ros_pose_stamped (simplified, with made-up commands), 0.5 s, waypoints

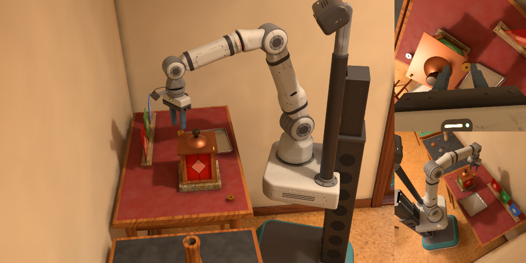R 474 279 237, 1 1 -100, 85 -52 0, 42. Base. Camera -48 1533 997, 29 -81 -51, -95 -30 -6
pose: {position: {x: 0.4736, y: 0.2790, z: 0.2373}, orientation: {x: -0.872, y: -0.489, z: -0.005, w: 0.004}}
gripper: {position: 0.0420}
base: {forward: 0.0000, left: 0.0000, turn_left: 0.000}

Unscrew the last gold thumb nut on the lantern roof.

pose: {position: {x: 0.4767, y: 0.2537, z: 0.2426}, orientation: {x: -0.919, y: -0.395, z: -0.003, w: -0.001}}
